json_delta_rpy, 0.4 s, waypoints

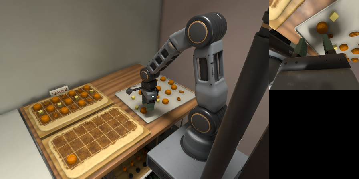R 376 -4 74, -1 0 -100, 92 -39 -1, 50. Base. Camera -134 545 670, 62 -55 -56, -66 -75 1

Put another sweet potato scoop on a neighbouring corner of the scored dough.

{"arm": {"position": {"x": 7.2, "y": -149.4, "z": -16.7}, "rotation": {"roll": -0.2, "pitch": 0.0, "yaw": 7.5}}}
